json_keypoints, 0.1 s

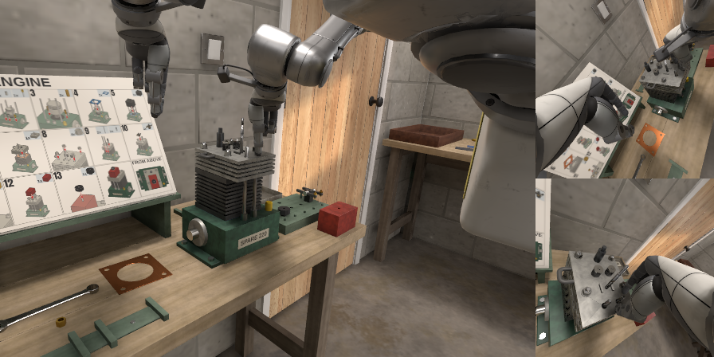R 579 -44 258, 5 -6 -100, 70 -71 8, 11, tips 15 31 134, 17 70 135, 7 47 80, -11 43 71. L 595 193 351, 0 0 -100, -82 58 0, 11, tips 15 -31 134, 17 -70 136, 6 -47 80, -11 -43 71. Base. Camera 42 512 422, 64 -71 -29, -73 -68 6
{"right": {"points": [572.6, -36.9, 378.1, 567.8, -32.5, 257.3, 589.9, -54.8, 259.7], "thumb": [15.4, 31.0, 133.8], "index": [16.5, 70.5, 135.0], "middle": [6.9, 47.0, 80.5], "ring": [-10.8, 43.3, 70.9]}, "left": {"points": [595.6, 193.2, 471.4, 582.5, 202.2, 351.4, 607.7, 184.5, 351.3], "thumb": [15.4, -31.4, 134.1], "index": [16.8, -69.8, 135.9], "middle": [6.3, -46.8, 79.7], "ring": [-11.0, -43.3, 70.8]}, "base": [0.0, 0.0, 0.000]}

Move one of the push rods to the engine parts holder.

{"right": {"points": [571.0, -36.8, 378.3, 568.2, -33.5, 257.5, 588.0, -53.9, 259.8], "thumb": [16.4, 34.0, 133.8], "index": [16.5, 68.5, 135.0], "middle": [6.8, 47.0, 80.7], "ring": [-10.8, 43.4, 71.5]}, "left": {"points": [595.5, 193.3, 471.4, 582.4, 202.3, 351.5, 607.5, 184.6, 351.3], "thumb": [15.6, -31.3, 134.7], "index": [16.6, -69.5, 135.8], "middle": [6.2, -46.8, 79.8], "ring": [-11.0, -43.4, 70.7]}, "base": [0.0, -0.1, 0.000]}
